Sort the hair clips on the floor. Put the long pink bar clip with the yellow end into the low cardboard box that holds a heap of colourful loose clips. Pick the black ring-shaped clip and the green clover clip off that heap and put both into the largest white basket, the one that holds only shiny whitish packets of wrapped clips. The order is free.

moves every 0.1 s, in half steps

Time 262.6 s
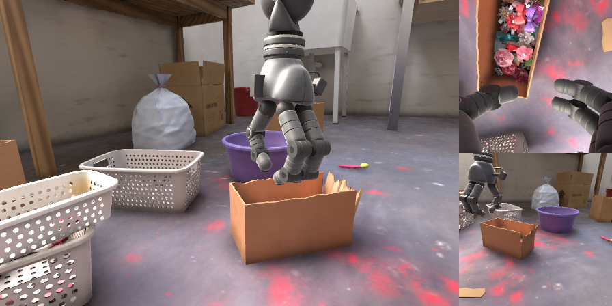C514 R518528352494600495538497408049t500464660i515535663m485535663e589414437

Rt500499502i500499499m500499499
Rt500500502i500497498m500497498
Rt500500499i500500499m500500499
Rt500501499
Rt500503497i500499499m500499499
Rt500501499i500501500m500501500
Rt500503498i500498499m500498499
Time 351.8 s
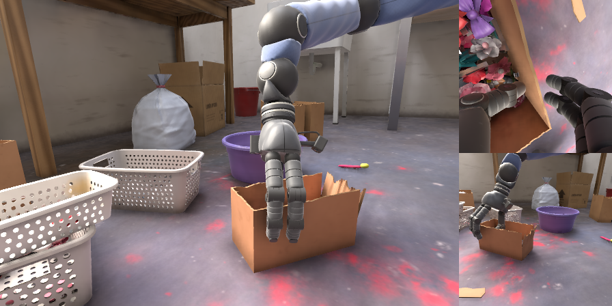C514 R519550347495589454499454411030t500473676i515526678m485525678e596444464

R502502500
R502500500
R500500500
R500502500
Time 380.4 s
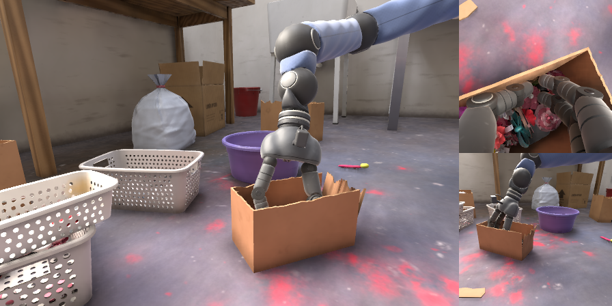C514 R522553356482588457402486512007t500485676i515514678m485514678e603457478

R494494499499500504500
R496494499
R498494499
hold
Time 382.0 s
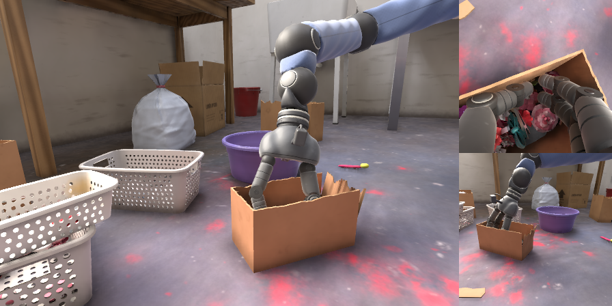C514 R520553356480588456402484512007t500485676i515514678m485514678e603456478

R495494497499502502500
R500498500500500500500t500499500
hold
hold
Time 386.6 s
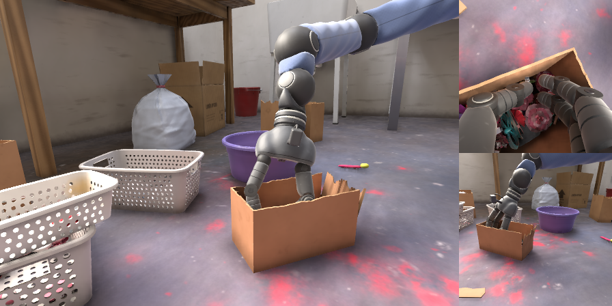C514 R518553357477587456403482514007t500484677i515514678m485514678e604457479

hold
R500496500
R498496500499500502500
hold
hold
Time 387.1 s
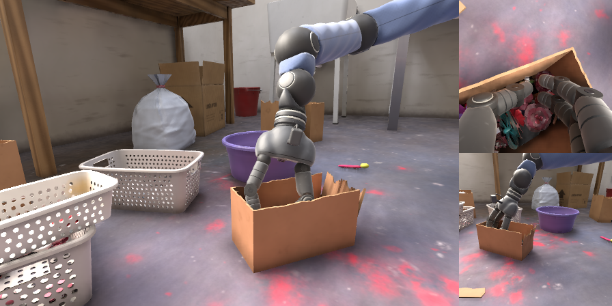C514 R517553357476586455403481514007t500484677i515514678m485514678e604458479

hold
R502496500
R504496499501500498500
R504498501
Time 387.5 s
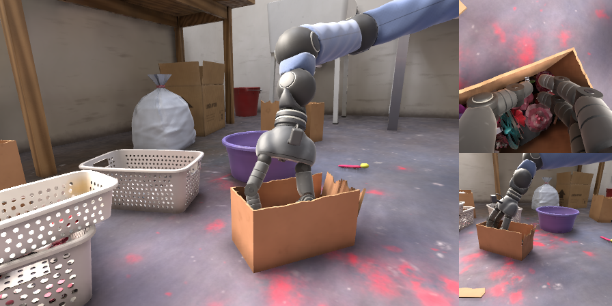C514 R518553357477586455403481514007t500484677i515514678m485514678e604457479

hold
R502498501
hold
hold
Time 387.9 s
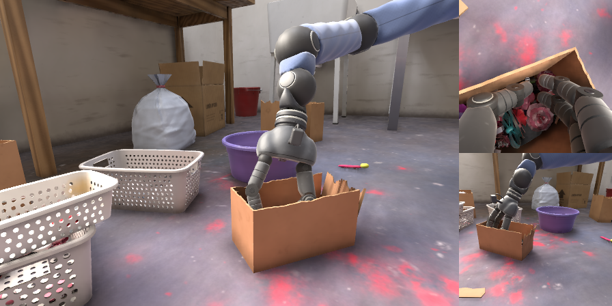C514 R518553357477587455403482514007t500484677i515514678m485514678e604457479

hold
R500500498501500496500
R500502498502500493500
R503500497503500495500
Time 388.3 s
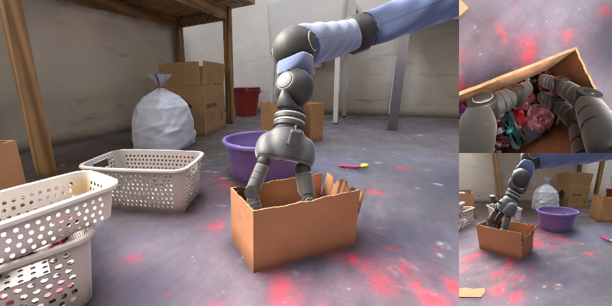C514 R518553357480588456402484514007t500485677i515514678m485514678e603457477

R505500497503500495500
R507500496503500495500
R505500497503498495500
R503502497504498491500
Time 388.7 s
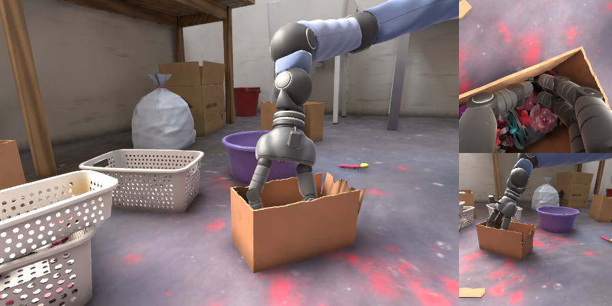C514 R520554356483589458402488513007t500485677i515514678m485514678e602457475

R502502500505500488500
R500502500505500486500
R500502500505500488500
R500500500504500493500
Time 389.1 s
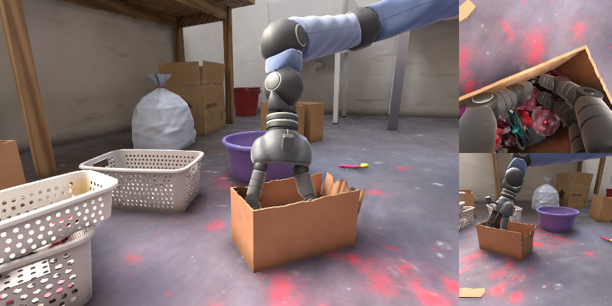C514 R520555356492592461401496513007t500485677i515514678m485514678e600455468

hold
Rm500501501
R500496500499500502500
hold
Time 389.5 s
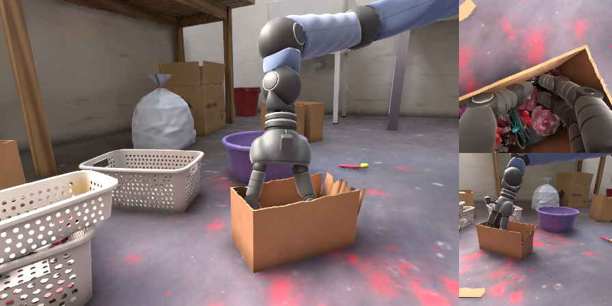C514 R520555356492592461401497513007t500484677i515514678m485514678e599455467

hold
hold
hold
hold
R502498500500500502500
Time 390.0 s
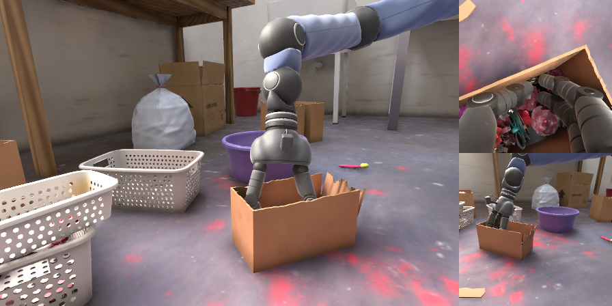C514 R520555356492592461401496513007t500484677i515514678m485514678e599455468

R504498501502500501500
R506500501502498501500
R506500501502498501500
R504502501502498500500
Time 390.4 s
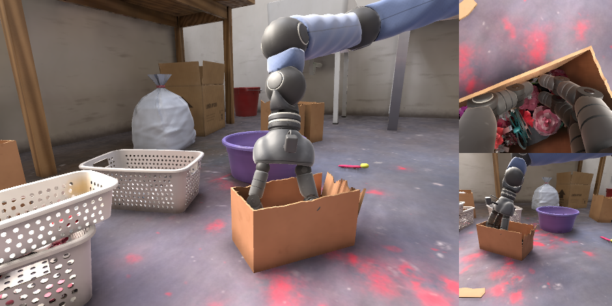C514 R521555356491592462401495511007t500485677i515514678m485515679e600455468

R498496500500500500500
R498496500
R500496500500500500500
Rm500499499
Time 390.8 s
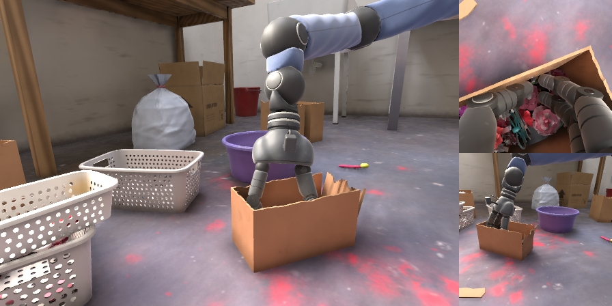C514 R521555356491592462401495511008t500485677i515514678m485515679e599455468

hold
hold
Rm500499500
hold
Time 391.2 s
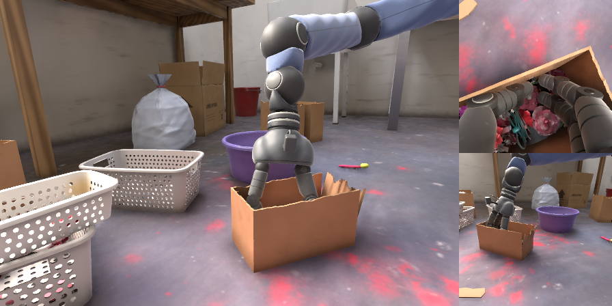C514 R521555356491592462401496511007t500485677i515514678m485514678e599455468

R498498500501500498500
R498498499501500496500
hold
hold
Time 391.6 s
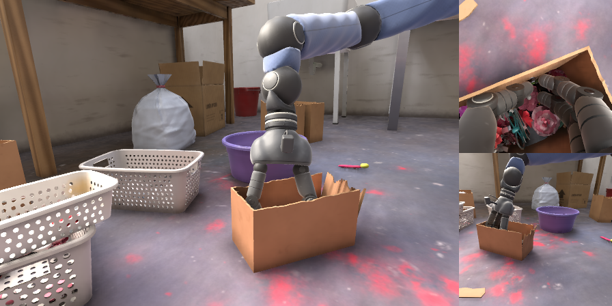C514 R520555356493592462401497511007t500484677i515514678m485514678e599455466

hold
Rt500506500i500496500m500495500
hold
Ri500496500m500495500
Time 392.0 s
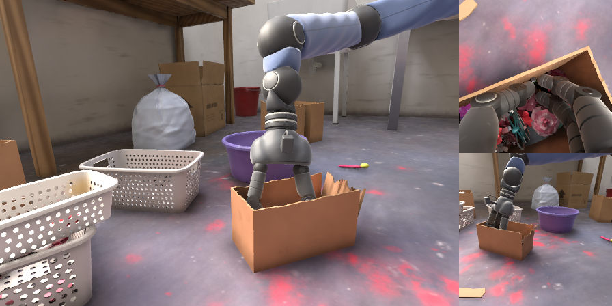C514 R520555356493592462401497511001t500489677i515512678m485511678e599455466

Rt500501499i500499499m500499499
Rt500502498i500498499m500499499
hold
Rt500502499
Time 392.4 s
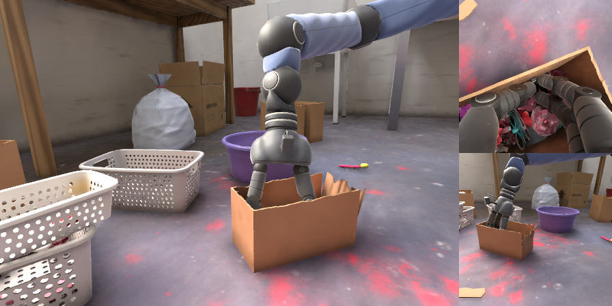C514 R520555356493592462401497511000t500489676i515513678m485510678e599455466

hold
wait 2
R500496502502500501500
R499496502504500501500
R499496502506500501500
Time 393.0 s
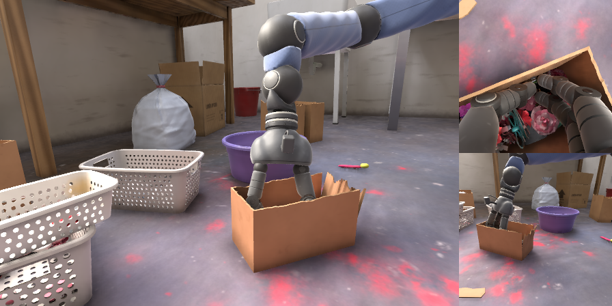C514 R520555356493593464401497511000t500490676i515512678m485510678e599454466

R499496502507500502500
R499496504505502503500
R499496504504502501500
R499496504504500501500
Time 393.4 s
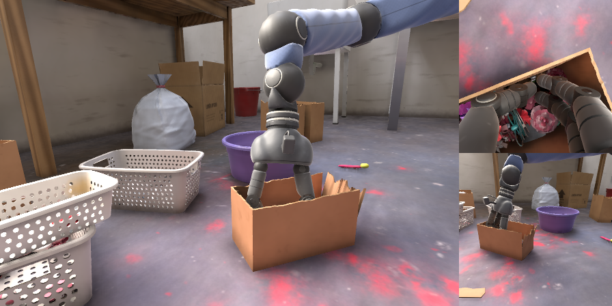C514 R520555357492594467401495512000t500490676i515511678m485510678e598453464

R500496502505500503500
R500496502
hold
hold
hold
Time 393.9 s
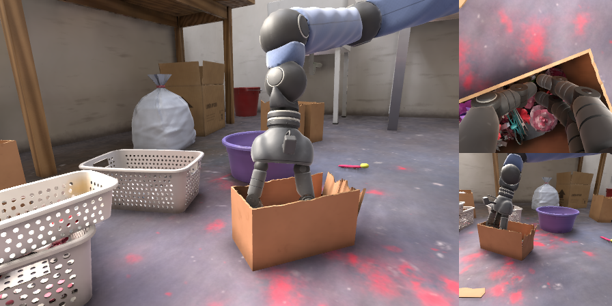C514 R520555357491595469401494512000t500491676i515511678m485510678e598453464

R500494500
R500490500498500499500
R502486500496498499500
R502486501496496499500
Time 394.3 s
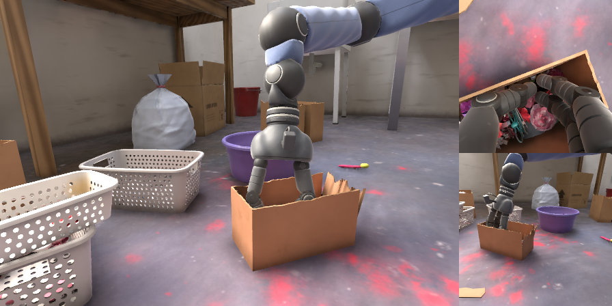C514 R520553357491594467401495511000t500491676i515511678m485510678e598453465

R503486503496496499500
R503488503495494497500
R503488503497490495500
R501488504499490494500
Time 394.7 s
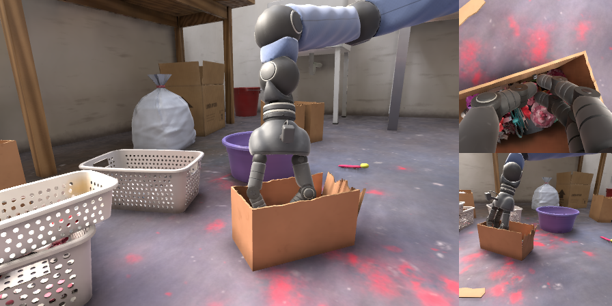C514 R520551358496593464400498505000t500491676i515511678m485510678e598452466

hold
hold
hold
hold
R504496499509496504500
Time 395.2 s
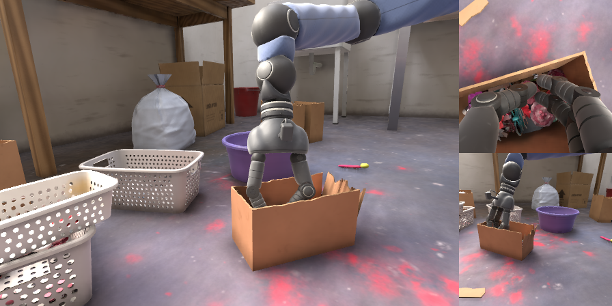C514 R521551359497594465400498504000t500491676i515511678m485510678e598451465

R505496497520492507500
R505494495527488510500
R505494497529486509500
R505496495527486508500
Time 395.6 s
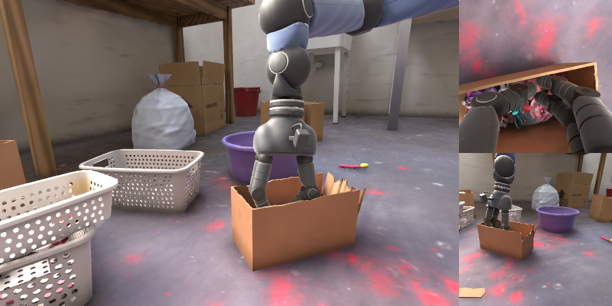C514 R522551358493598483401492493000t500491676i515511678m485510678e594446457

R503498495526486506500e485474440
R501498498517490504500
hold
hold
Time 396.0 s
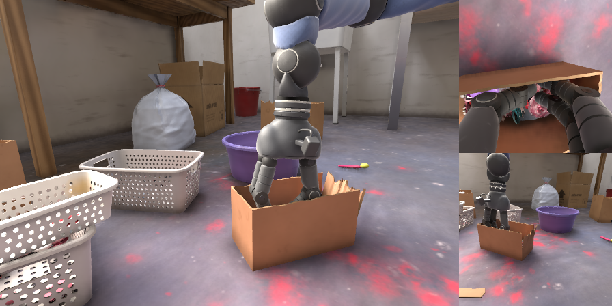C514 R522551358492599492401491487000t500491676i515511678m485510678e592442450

hold
R500498500
hold
R502498500
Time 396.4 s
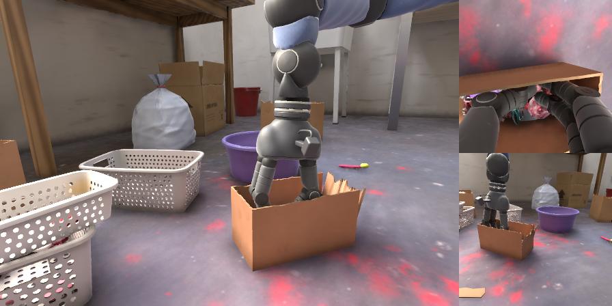C514 R522551358492599492401491487000t500491676i515511678m485510678e592442449

R502498500
R500500500
hold
hold
R502498500
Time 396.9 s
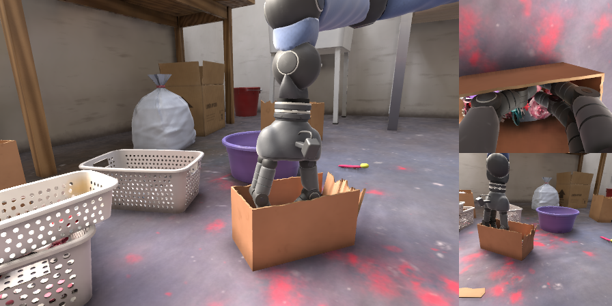C514 R522552358492599492401491487000t500491676i515511678m485510678e592443449

R500500500
R500500500
R500496500
hold
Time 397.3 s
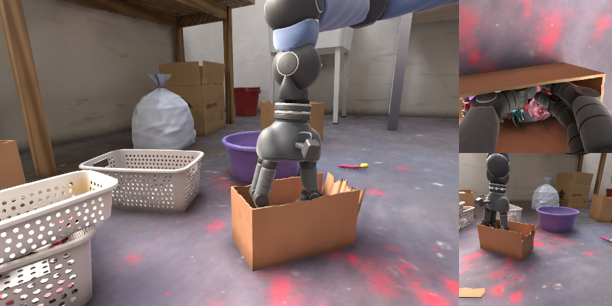C514 R522552358492599492401491487000t500491676i515510677m485510678e592443449

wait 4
R502498500
hold
hold
hold
R500498500
hold
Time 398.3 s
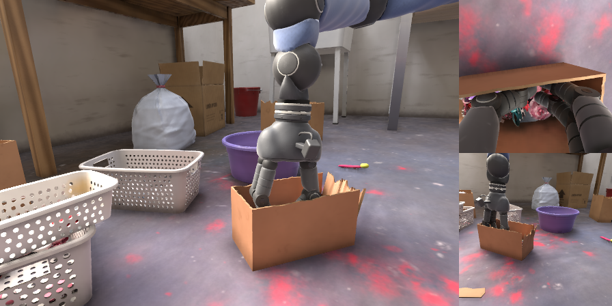C514 R522552358492599492401491487000t500491676i515510677m485510678e592443449

hold
R500498500502500501500
R500498500504500501500
R500498502504500501500
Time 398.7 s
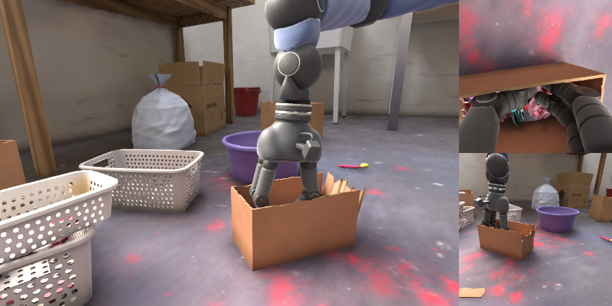C514 R522552358491599494401490487000t500491676i515510677m485510678e592443448

R500496502504500501500
R500496502504500501500
R500496500507500502500
R499496502
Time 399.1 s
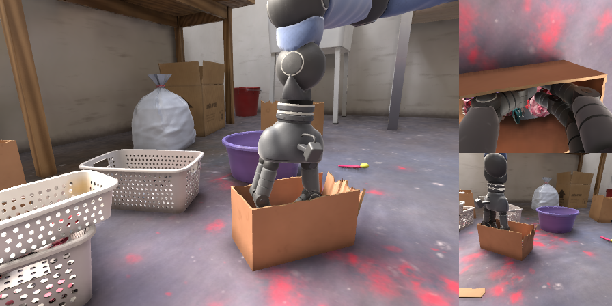C514 R522552358490599497402490486000t500491676i515510677m485510678e592442446

hold
hold
hold
hold
R500498500504500501500
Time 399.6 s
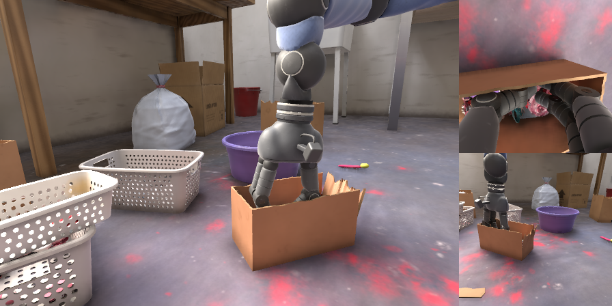C514 R522552359490599497401490486000t500491676i515510677m485510678e592442446

R500498502
R500498502505502503500
R499498502507502502500
Re495488479
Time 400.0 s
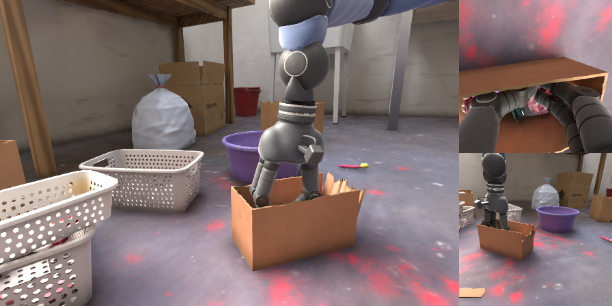C514 R521552359489599501402489487000t500491676i515510677m485510678e591441444

R500498500504500501500
hold
hold
R500498502
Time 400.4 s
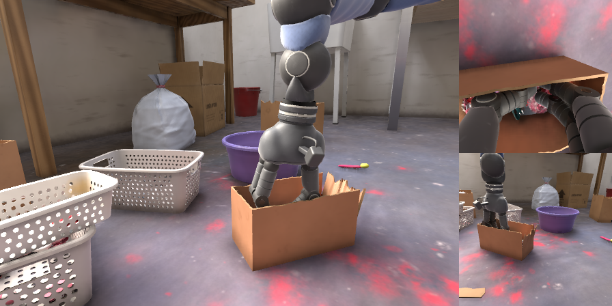C514 R521552359488599503402489486000t500491676i515509677m485510678e591439442

hold
hold
R500496500
R499496502
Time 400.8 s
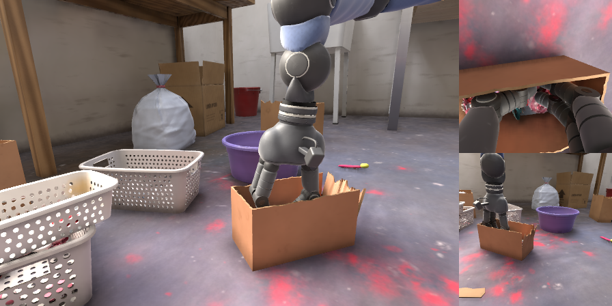C514 R521552360488599503402489486000t500491676i515510677m485510678e591439442

R499496504
hold
R500496502
R499496502
